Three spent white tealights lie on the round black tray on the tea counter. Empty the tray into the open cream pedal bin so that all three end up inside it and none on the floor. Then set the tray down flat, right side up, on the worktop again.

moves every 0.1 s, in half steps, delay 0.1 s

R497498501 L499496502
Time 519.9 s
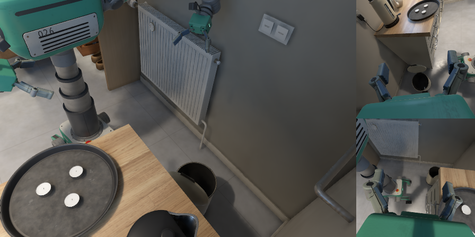C547 R410611383558554561562520424116e294574348 L519612443464550421413512548116e507563561

B502499496
B506496485
B512493471
L495498496 B518489457
B523485445
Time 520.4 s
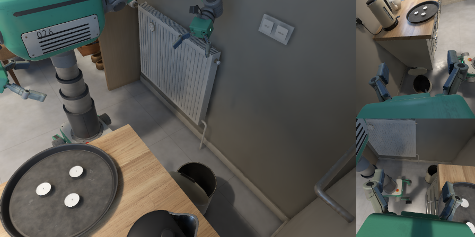C547 R406611379561555557557519420116e289574349 L519612432459549423416512553116e511563553

B526482435
R493498497 B528481428
B530480425
B530480425
B528481428
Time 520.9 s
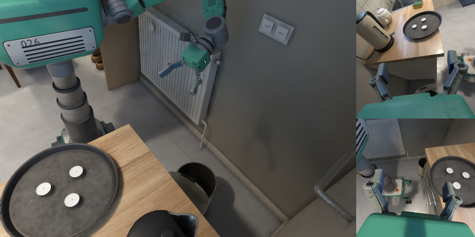C547 R382611357574554541536520409116e263575358 L504612381442550436432512572116e527563504

B525484435
B522486445
B517489457
B511493471
B505497486
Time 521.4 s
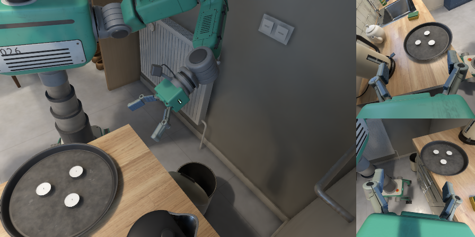C547 R359612345580554525517520403116e242574371 L484612344430550449448512584116e531563456

hold
hold
hold
hold
hold
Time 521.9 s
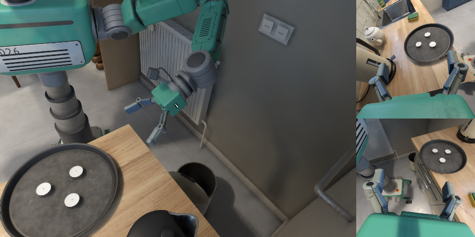C547 R358611345580554524515520403116e240574373 L483612342429550450449512585116e531563451

hold
hold
hold
L494500504504500502500
L487506505512498503493
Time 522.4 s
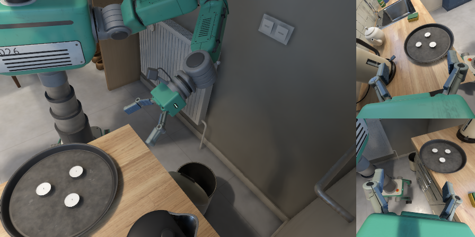C547 R358611345580554524515520403116e240574373 L482612342429550450449512585116e531563451

L477514507522498505500
L469520510527496508487
L467524512532494507500
L466522513534492506495
L469522515536490507500
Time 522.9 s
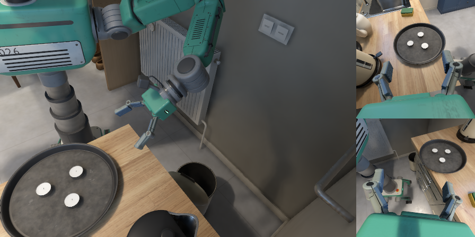C547 R358611345580554524515520403116e240574373 L476618344428556459445490583099e527558446

L471522516536488507495
L476522516535488505500
L480520515533488504494
L483518514533486504500
L485518513533482504494e476480476
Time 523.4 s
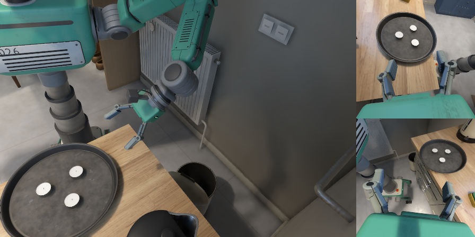C547 R358611345580554524515520403116e240574373 L469624347428563471438462569086e520550439

L487516514532482501500e475480478
L492514514530480500494
L493512512530480500500
L494512513529478499495
L497510512529476499500
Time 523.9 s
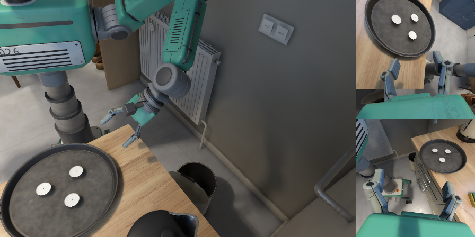C547 R358611345580554524515520403116e240574373 L466629350432570478429444543070e513544434

L500508511527476499494
L502506510525474498500
L505506509525474498494
L506502507523472497500
L509500504521470496494
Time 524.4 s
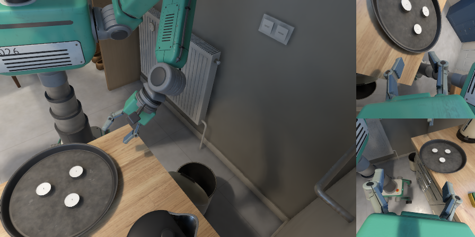C547 R357611345581554524515520403116e240574373 L467631352438576480422439511057e504538430

L511498505521470496500
L512496503519468495494
L511494500518468495500
L514492498516466494492e441472485
L512494497513466495500e432472481
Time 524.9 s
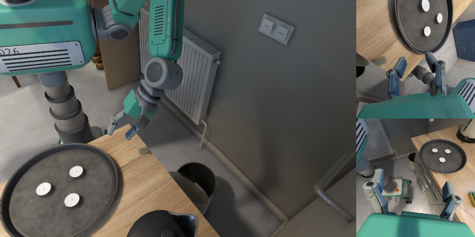C547 R357611345581554524515520403116e240574373 L469631352447582478421443477041e494531429

L511496494511466494489e429478478
L507506488509466495500e434486471
L503518484507468494500e438496462
L493536482503480497500e451510452
L485548485501492498500e473520451
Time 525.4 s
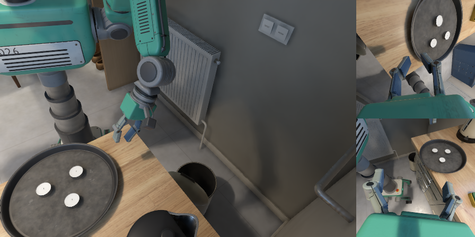C547 R357611345581554524515520403116e240574373 L471633349459586471430450449025e476526423

L487540490
L491524496
hold
hold
L501498503
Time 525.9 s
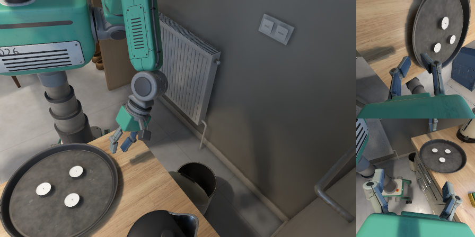C547 R357611345581554524515520403116e240574373 L468641346460587470430450448025e474529415

L501498503
hold
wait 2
L502494505
hold
hold
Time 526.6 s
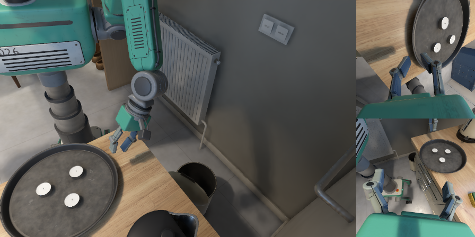C547 R357611345581554524515520403116e240574373 L468641346460587470430450448025e474529416

hold
hold
L498502504
L498506505
L497508507
L495506507
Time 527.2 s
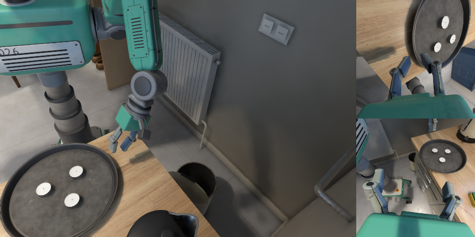C547 R357611345581554524515520403116e240574373 L468641347460587470430450448025e474529416

L495506507
L496506505
L497508503
L497508501
L497508501
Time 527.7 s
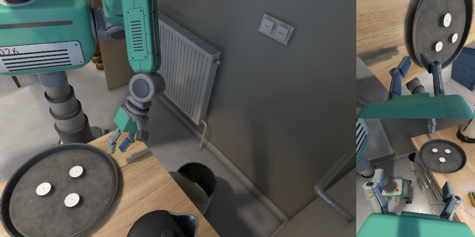C547 R357611345581554524515520403116e240574373 L466644347460587470430450449025e475530415

L496508500
L496508500
L496508498
L496508498
L496508498
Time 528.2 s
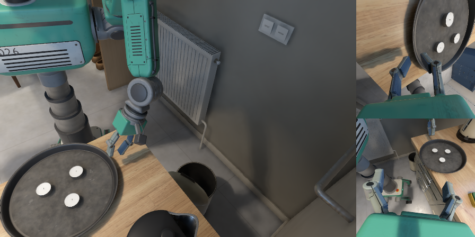C547 R357611345581554524515520403116e240574373 L465647347460587470430450448025e476532413

L496508498
L498506499
L498506499
L496508498
L496508498
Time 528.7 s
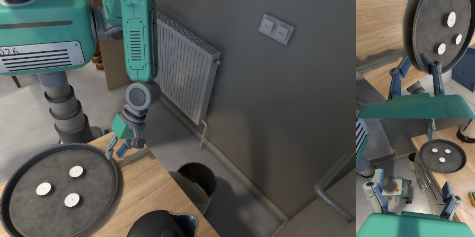C547 R357611345581554524515520403116e240574373 L464649346460587470430450448025e477533411

L496508500
L496508500
L496508500
L498506499
L498508499
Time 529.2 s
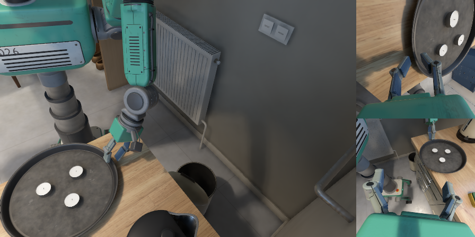C547 R357611345581554524515520403116e240574373 L462652345460587470430450448025e477535409

L496508498
L496508498
L496506498
L496508500
L496508500
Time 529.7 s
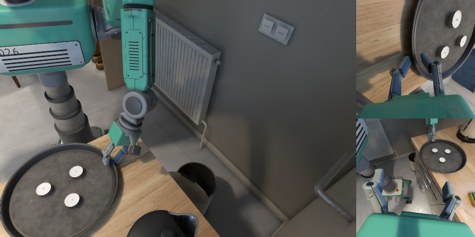C547 R357611345581554524515520403116e240574373 L461655344460587470430450448025e478537407

L496508498
L496508498
L501498503
hold
hold
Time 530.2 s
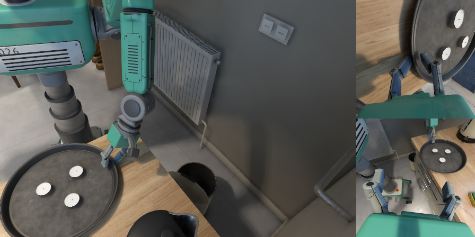C547 R357611345581554524515520403116e240574373 L460657343460587471430450448025e478538406

hold
hold
hold
L496500500500500500489
L493504497500500500475
L493504497
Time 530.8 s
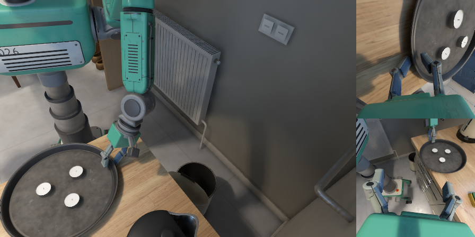C547 R357611345581554524515520403116e240574373 L460656343460587470430450448025e478538406

hold
hold
hold
hold
L501496503499498502500
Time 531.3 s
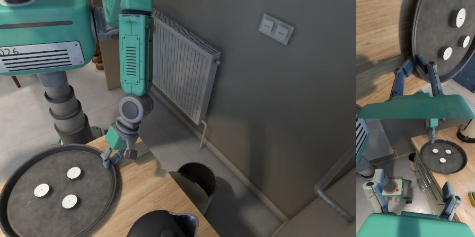C547 R357611345581554524515520403116e240574373 L459657343460587471430450448003e478539405

L503492503492498509500
L503486503486500518500
L505482504480500526500
L505480504478500530500
L505478504477500532500
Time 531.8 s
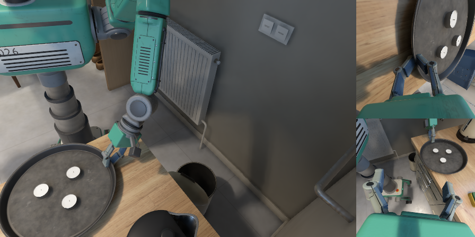C547 R357611345581554524515520403116e240574373 L459655343451579463436439453003e492542410

L503474503478500530500
L500466504484500521500
L499458502
L499468502
hold
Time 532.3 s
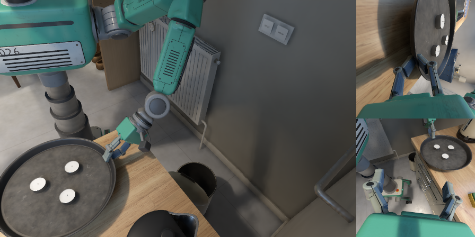C547 R358611345580554524515520403116e240574373 L460649343437563454450422463004e510550421

hold
hold
L508486508495500507500
L516476514494498508500
L537468525494498508500
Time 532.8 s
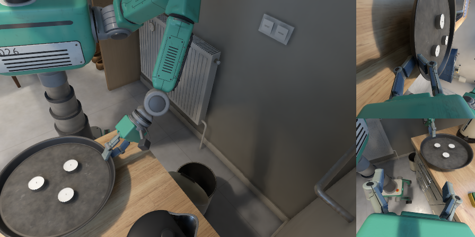C547 R357611345581554524515520403116e240574373 L460647343437562454450422463004e510548422

L556468536496500505500
L575476548
L589488556
L596496560
L595498562
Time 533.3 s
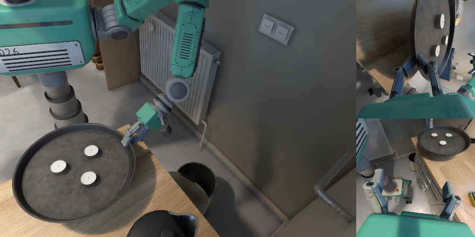C547 R357611345581554524515520403116e240574373 L476642353436560452452420464004e513544434

L587498571499494502500
L576500581499488502500e522500573
L565500592498484504500e519498585
L556498597498482504500e511494584
L549498598498480504500e492480564
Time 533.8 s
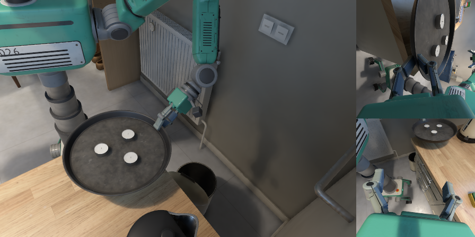C547 R358611345581554524515520403116e240574373 L497642372439560448455420461004e517543451

L543500602499480502500e475468537
L537500604499478502500e464462517
L532498606499476502500e462462503
L527498608499476502500e464468488
L522498608499476502500e470474478
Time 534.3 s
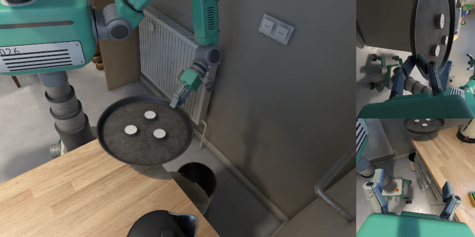C547 R358611345580554524515520403116e240574372 L508643398450560437464420452004e510534461

L517498610499474502500e478484466
L514498611499472502500e488494458
L513500610499472502500e503508453
L513502610499474502500e523524453
L513508610499472502500e543542458
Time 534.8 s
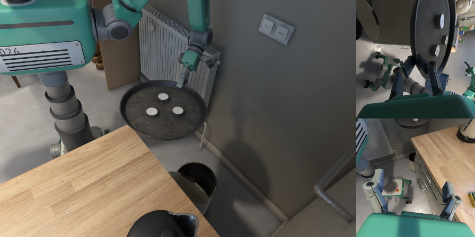C547 R358611345580554524515520403116e240574372 L513643426467560427477420445004e505531453

L515514609499472502500e559558471
L521522607499472502500e565560511
L526532605497474501500e565556551
L532544597497476501500
L538556589497478501500
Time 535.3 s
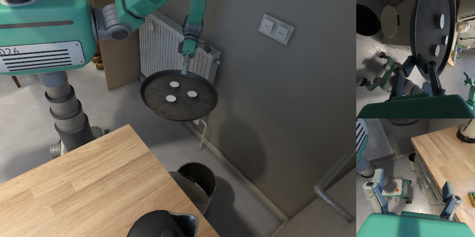C547 R358611345580554524515520403116e240574372 L519648454486560422492420440004e519544452

L549562572497486501500e555574553
L559564561498494499500e552584536
L566566553498498499500e543580536
L568568549
L566570549501500498500
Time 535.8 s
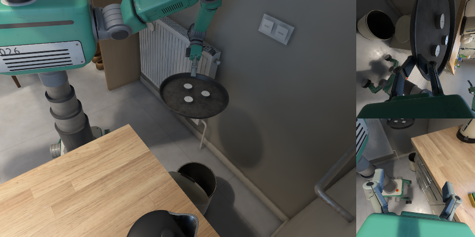C547 R358611345580554524515520403116e240574372 L532665472494561421499420439004e532564466

L567568547508500497500
L565566542519500497500
L558562532528500495500
L537558514534500493500
L519556497536500494500
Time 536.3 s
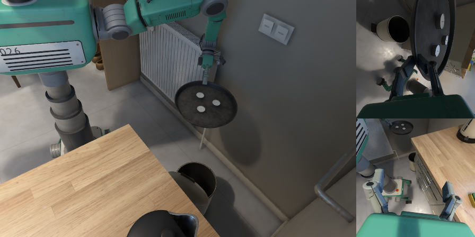C547 R358611345580554524515520403116e240574372 L550685482494571430498430429004e537577473

L504552480535500496500
L498550471535502496500
L493548462535502496500
L491548457535502496500
L492546448533500495500
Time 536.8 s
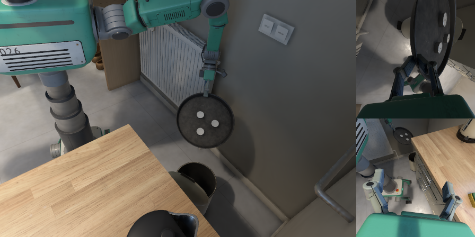C547 R358611345580554524515520403116e240574372 L552700477498591459495459409004e537575465

L492548444532500497500
L490550439532502497500
L491552435533502495500e506528472
L492548433530502496500e502538431
L490548434528502497500e490552378
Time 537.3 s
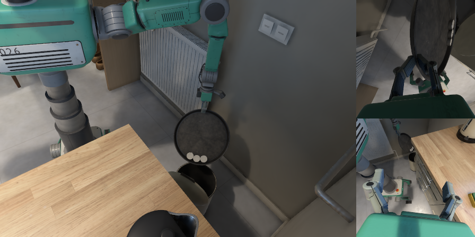C547 R358611345580555524515520403116e240574372 L550715462502600493493493400003e537578456

L485550434528502497500e478566357
L484552432532502497500e473566383
L485530439534500497500e474546421
L484504443538500499500e477522444
L487482446536500498500e477510453
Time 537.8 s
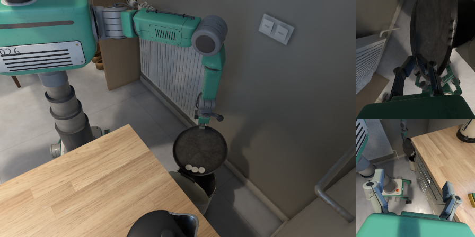C547 R358611345580555524515520403116e240574372 L548728446506597523493523403003e532592426

L499472458533500495500e481508463
L496478459535500496500e477522457
L494480458537498495500e472532450
L493482457537500495500e467542446
L493482456537500495500e464548447
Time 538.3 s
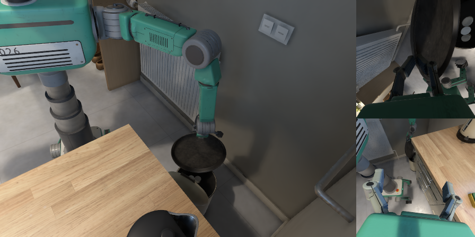C547 R358611345580554524515520403116e240574373 L546725433508583555494555417003e525597413

Re503498497 L494484454537500495500e459558449
L494484449537500495500e456566450
L493488442535500496500e454574456
L491490437532502497500e452580461
L491490446525502498500
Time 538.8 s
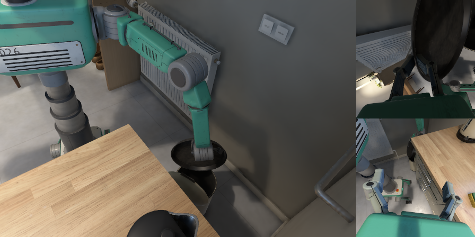C547 R358611345580554524515520403116e240574373 L545722419510560579497580440003e515611401

L493492462517500496500
L497494481508500497500
hold
hold
L500492504501500498500
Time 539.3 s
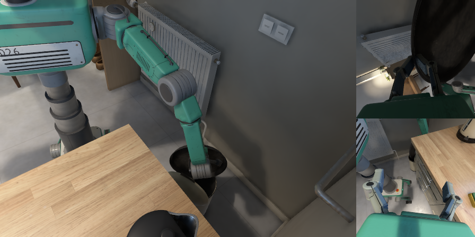C547 R358611345580554524515520403116e240574373 L544721410512549586498587451003e508622397

L504484511502500496500
L509480524498500495500
L511484549486500496500
L511494570474500499500
L507500573465500504500
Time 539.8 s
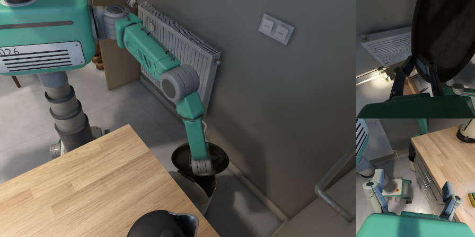C547 R358611345580554524515520403116e240574373 L545719415513552584500585448003e511615398

L505502563463500505500
L505502553463502505500
L504504545463502504500
L503506543463500504500
L503506543463500505500
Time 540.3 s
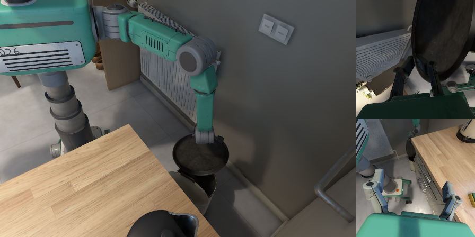C547 R358611345580554524515520403116e240574373 L547721431512577563497564423003e523597410

L505506544461502505500
L505508544462502503500
L502512545462502503500
L503510547462500503500
L504482556461500505500
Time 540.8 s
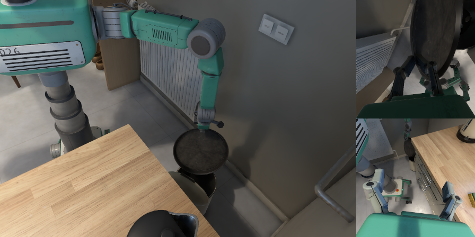C547 R358611345580554524515520403116e240574373 L549725442509594534494534406003e530590422

L507448564461502505500e513452549
L506428570462500503500e518436582
L507426573462500501500e518438602
L505430572462500503500e514450598
L506434570463500504500
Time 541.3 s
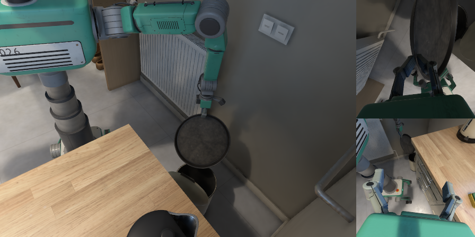C547 R358611345580554524516520403116e240574373 L550714459506600500492500400003e534578440

L508436562463500504500
L506438557462500503500
L503440552462498503500
L503442547462498503500
L502440540461500505500
